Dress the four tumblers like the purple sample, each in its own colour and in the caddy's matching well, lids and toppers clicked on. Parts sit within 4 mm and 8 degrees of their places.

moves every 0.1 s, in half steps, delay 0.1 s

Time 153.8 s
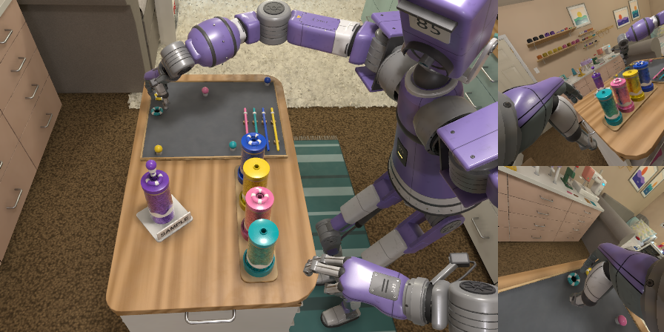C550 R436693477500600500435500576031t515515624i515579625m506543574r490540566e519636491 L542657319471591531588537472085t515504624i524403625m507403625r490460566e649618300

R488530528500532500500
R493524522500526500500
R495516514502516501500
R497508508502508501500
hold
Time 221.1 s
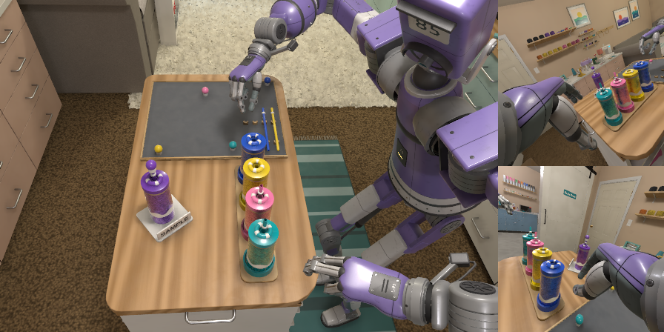C550 R505671448506586450421473445006t515532624i515562625m507543574r490540566e573631538 L542657319471591531588538472085t515504624i524403625m507403625r490460566e649619300

R515536568496526473500e555482511
R518540570496526473500
R519542568498526474500
R521546569499526473500
R522548568497526472500
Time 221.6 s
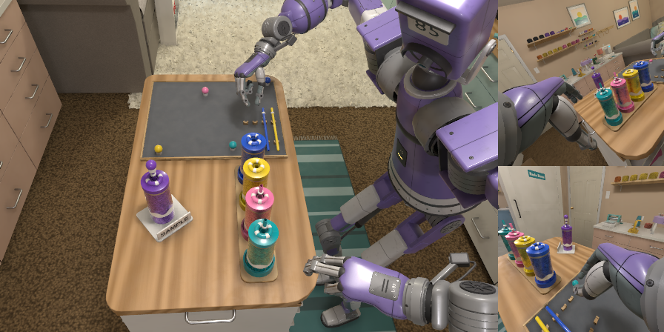C550 R509680464513582445407491464006t515532624i515562625m507543574r490540566e586625540 L542657319471591531588538472085t515504624i524403625m507403625r490460566e650619300

R525552567496526473500
R526556568498526474500
R529556565498526474500
R527552557498522477500
R521542543500516483500
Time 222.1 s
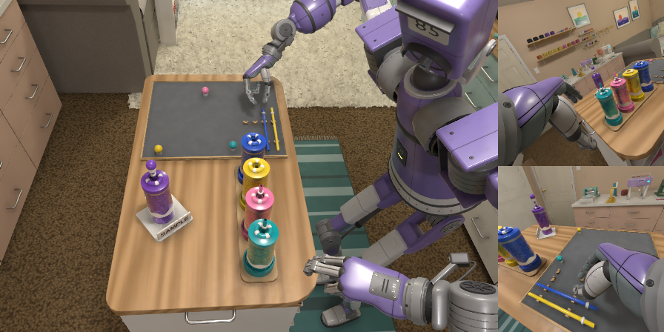C550 R516694482519577438402514487006t515532624i515562625m507543574r490540566e594622539 L542657319471591531588538472085t515504624i524403625m507403625r490460566e650619300

R514530529501512488500
R506516516
hold
R500500500500500500500
hold
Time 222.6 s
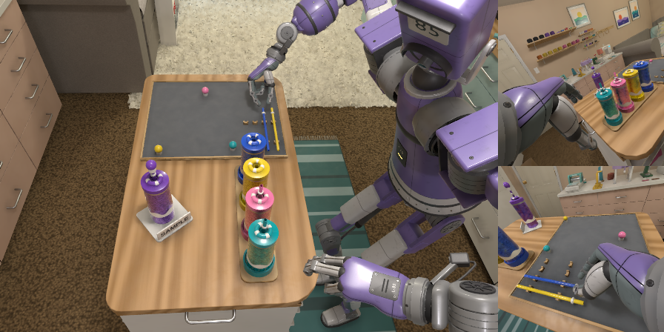C550 R518699487519575437402520494006t515532624i515562625m507543574r490540566e594622539 L542657319471591531588538472085t515504624i524403625m507403625r490460566e650619300

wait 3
R499518497
R501536496
R501540496
R501534498
R500522500
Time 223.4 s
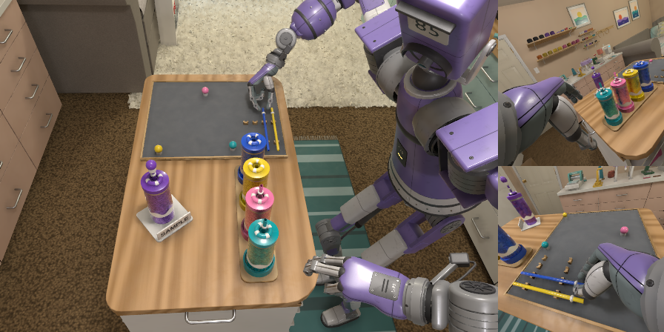C550 R519705486520575437402521494006t515532624i515562625m507543574r490540566e591625540 L542657319471591531588537472085t515504624i524403625m507403625r490460566e649619300

hold
hold
hold
Rt500504500i500496500
hold
Rt500504500i500496500
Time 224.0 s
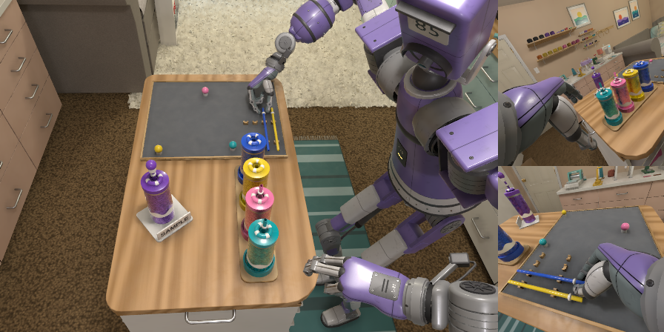C550 R519707486519575437402520494000t515535624i516558625m507543574r490540566e591625540 L542657319471591531588537472085t515504624i524403625m507403625r490460566e649619300

Rt500504500i501496500
Rt500504500i501496500
Rt500501500i500499500
Rt500505498i500495498m500500499r500501499
Rt501506497i501493497m500500497r500500497
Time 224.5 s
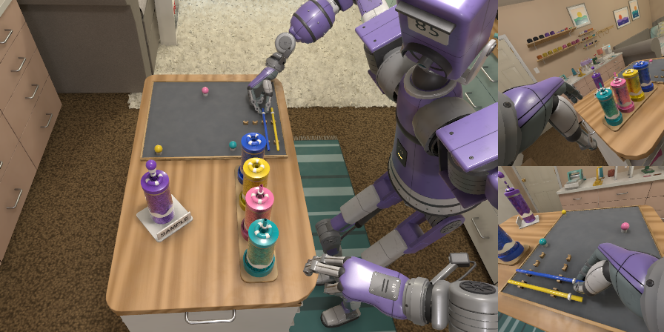C550 R519707486519575437402520494000t515537625i516557626m507543574r490540565e591625540 L542657319471591531588538472085t515504624i524403625m507403625r490460566e650619300

R500488500t500508498i501492498
R500468500m500500497r500500497
R497452493499496504500i501493498m500500497r500500497
R492446480501486513500m500500497
R488444468503478521500m500500497r500501497
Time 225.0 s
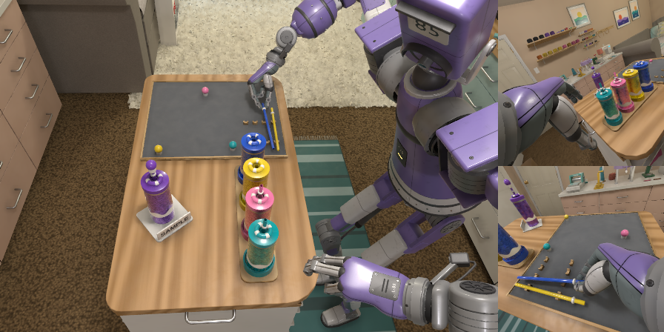C550 R518699484519576438402517490000t515538625i516556626m507544569r490540561e593623539 L542657319471591531588538472085t515504624i524403625m507403625r490460566e650619300

R485444461503476524500
R485444458504474527500t501507497m500500497r500501498
R486446457504472527500
R487448458502474526500
R487448458502474526500
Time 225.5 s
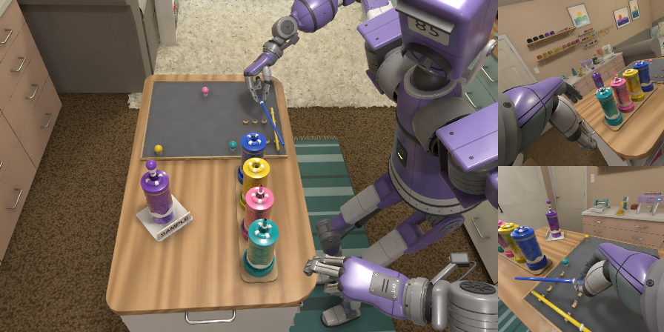C550 R514685474514582445406495468000t515538624i516556626m507544565r490541558e593624540 L542657319471591531588537472085t515504624i524403625m507403625r490460566e649619300

R489448459504474527500
R491452460504474527500t501507498m500501499r500501499
R493450457504472527500
R492452458502472526500
R494454459502474526500
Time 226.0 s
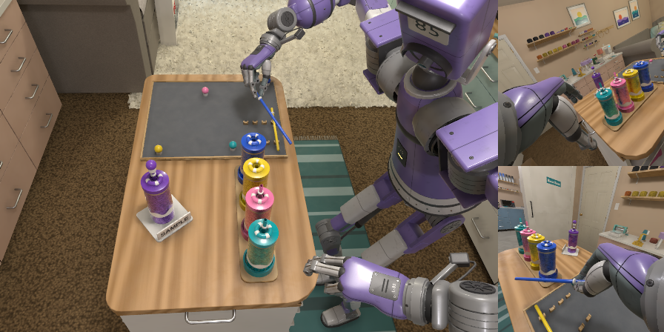C550 R512671463507587451420475445000t515538624i516556626m507545564r490542557e589627540 L542657319471591531588538472085t515504624i524403625m507403625r490460566e649619300

R494454462502474526500
R496454459504472527500
R496454459504474527500
R498456460502474526500
R499456463504474527500
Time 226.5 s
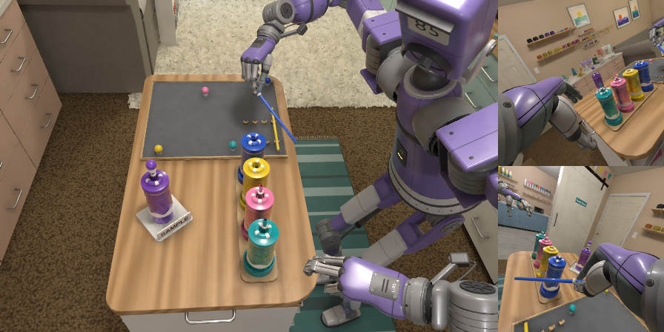C550 R510660453497589454444460428000t515538624i516556626m507545564r490542557e581630539 L542657319471591531588537472085t515504624i524403625m507403625r490460566e649619300

R499456463504472527500
R499458463504472527500
R499458463502474526500
R500460464502474526500
R502460465504474527500
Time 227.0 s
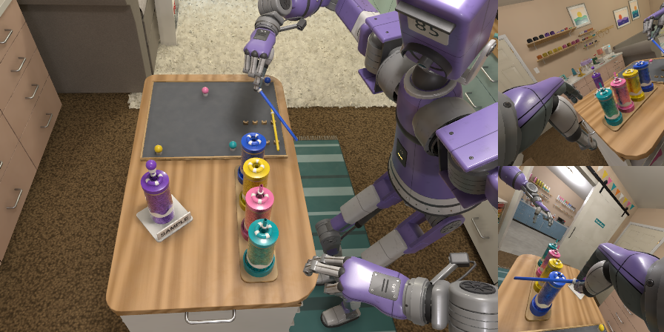C550 R510648443487588455474453416000t515538624i516556626m507545564r490542557e571631537 L542657319471591531588537472085t515504624i524403625m507403625r490460566e649619300

R501460467504474527500
R501462467502474526500
R501462467502472526500
R501462469504474527500
R501462469504474527500e457490481
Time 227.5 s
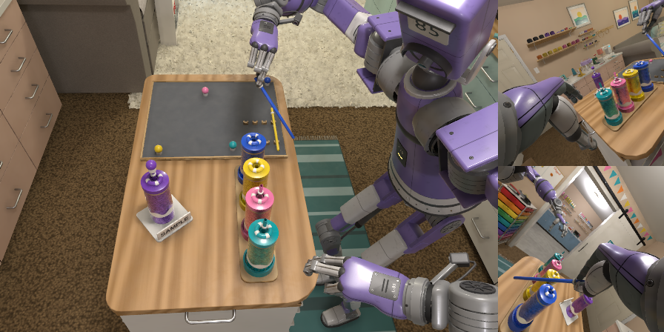C550 R509638435477585453507453412000t515538624i516556626m507545564r490542557e559632533 L542657319471591531588537472085t515504624i524403625m507403625r490460566e650619300

R501464469504474527500
R501464469504472527500
R501466469504472527500
R502466472502474526500
R501468474502474526500
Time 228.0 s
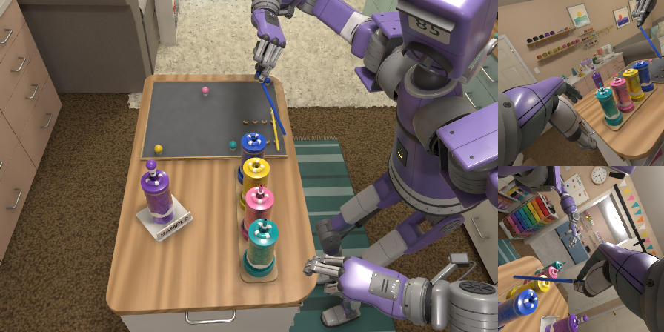C550 R510628426468580449539462416000t515538624i516556626m507545564r490542557e548629526 L542657319471591531588537472085t515504624i524403625m507403625r490460566e649619300

R500468476504474527500
R500468476504474527500
R500470476504474527500e465484469
R498474474504474527500e466482468
R497474476504474527500
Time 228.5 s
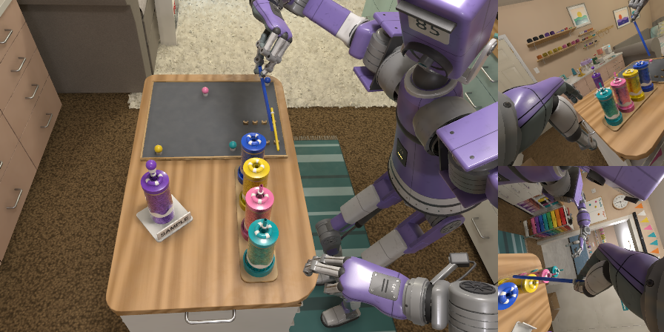C550 R509619419462572442568479429000t515538624i516556626m507545564r490542557e538626518 L542657319471591531588537472085t515504624i524403625m507403625r490460566e649619300

R496478478505474525500t501506498i501492497
R496484481503478524500
R497492483501482520500
R498496489501486513500
R499500494503492507500
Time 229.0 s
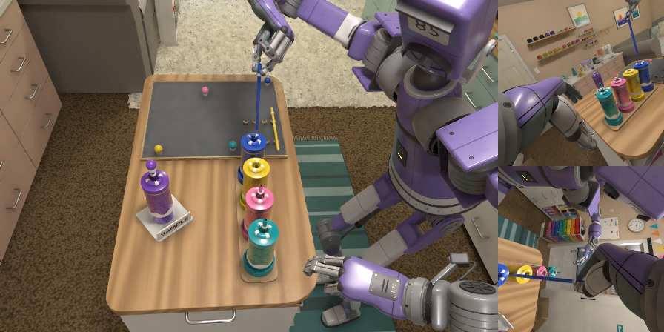C550 R508616415461567437581493442000t515537624i516555625m507545564r490542557e532624511 L542657319471591531588537472085t515504624i524403625m507403625r490460566e650619300

R499500497
hold
hold
Ri501493498r500500502
hold
hold
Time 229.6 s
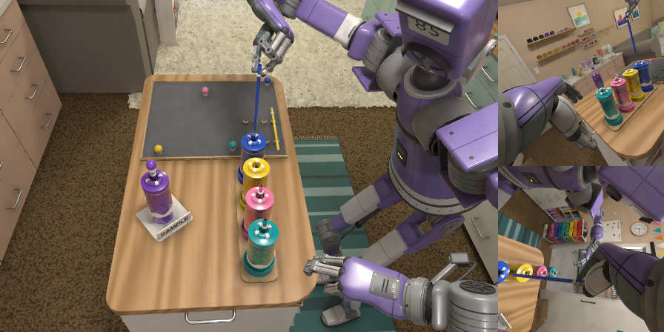C550 R508616414461567438582495442000t515537624i516556625m507545564r490542558e531624510 L542657319471591531588538472085t515504624i524403625m507403625r490460566e650619300

Rr500499500
Rr500499500
hold
Rr500499501
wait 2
R502524508497498501500
R503546517
R503554521496500499500e529530536
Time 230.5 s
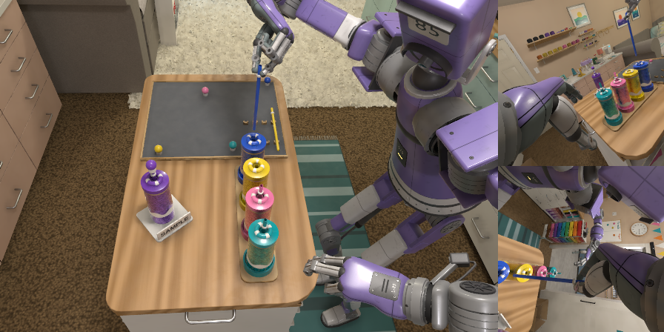C550 R509619415461567437582494443000t515537624i516556626m507545564r490541560e533627513 L542657318471591531588538472085t515504624i524403625m507403625r490460566e649619300

R502544518496500499500e526520530
R501528510
hold
hold
hold
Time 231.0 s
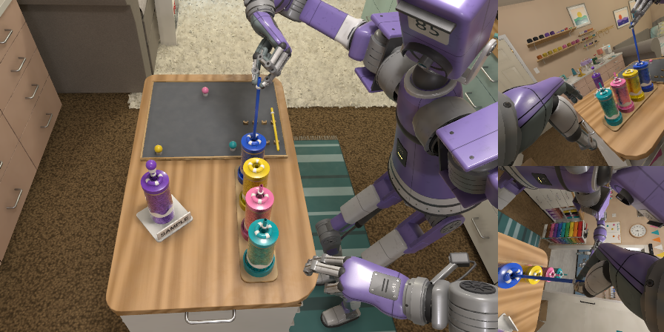C550 R509627418461565435582493443000t515537624i516556626m507545564r490541560e536630517 L542657319471591531588538472085t515504624i524403625m507403625r490460566e649619300

hold
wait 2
R500504500
R501508503
R501512503
R500512500
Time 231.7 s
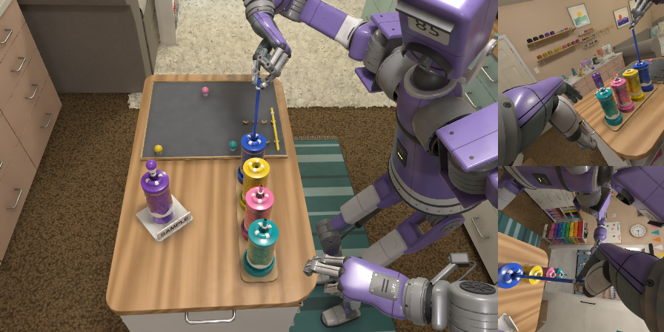C550 R509628419461565435582493443000t515537624i516556626m507545564r490541560e537631518 L542657319471591531588537472085t515504624i524403625m507403625r490460566e649619300

R500518500
R500528500
R500552500
R499574502
R499594502e523528520
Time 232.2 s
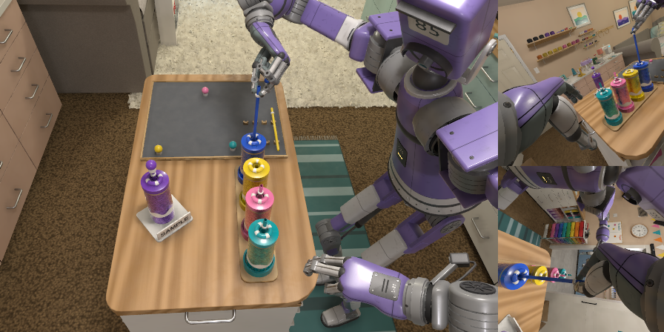C550 R509637419461566435582493443000t515537624i516556626m507545564r490541560e539635520 L542657318471591531588538472085t515504624i524403625m507403625r490460566e650619300

R500602500e522526517
R500598500
R500586500
R500566500
R500538500
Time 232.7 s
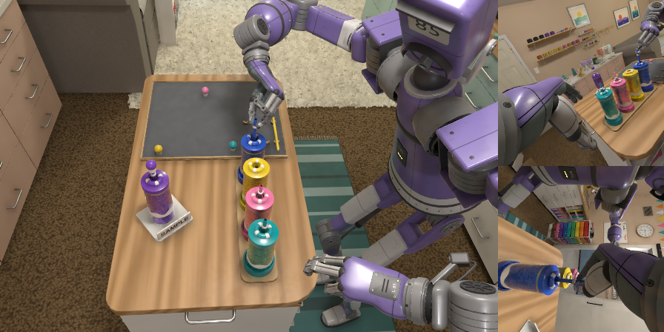C550 R509662419461565435582493443000t515537624i516556626m507545564r490541560e543642523 L542657319471591531588538472085t515504624i524403625m507403625r490460566e650619300

R500516500
hold
hold
hold
Rt501503499i501496499
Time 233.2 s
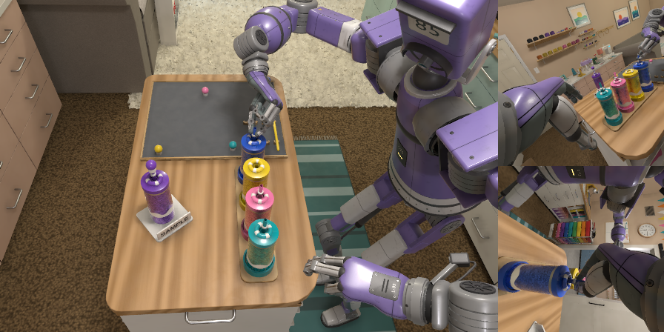C550 R509665419461565435582493443000t515537624i516556626m507545564r490541560e544643523 L542657319471591531588538472085t515504624i524403625m507403625r490460566e650619300

Rt500501500i500499500
Rt500499500i500501500
Rt500498500i500502500
Rt500498500
Rt500497500i499503500
